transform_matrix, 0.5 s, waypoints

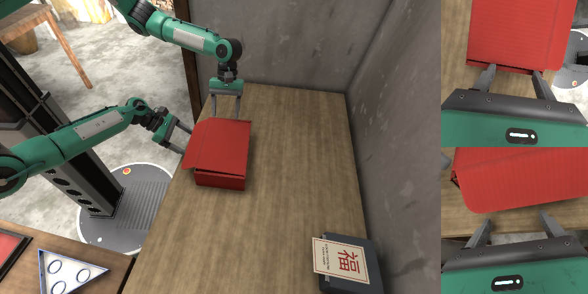R 422 7 21, 76 -7 -65, -9 -100 0, 90. L 555 84 95, -4 -40 -91, -100 9 0, 70. Base. Camera 596 -500 633, -7 62 -78, 100 7 -3
right matrix: 0.643 -0.088 0.761 0.422 -0.056 -0.996 -0.067 0.007 0.764 0.001 -0.645 0.021; gripper: 0.090
left matrix: -0.077 -0.996 -0.036 0.555 -0.910 0.085 -0.405 0.084 0.406 0.001 -0.914 0.095; gripper: 0.070
base: 0.000 0.000 0.000

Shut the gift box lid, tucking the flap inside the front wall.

right matrix: 0.644 -0.085 0.760 0.427 -0.054 -0.996 -0.066 0.004 0.763 0.001 -0.646 0.027
left matrix: -0.078 -0.996 -0.036 0.551 -0.911 0.086 -0.404 0.084 0.406 0.001 -0.914 0.087
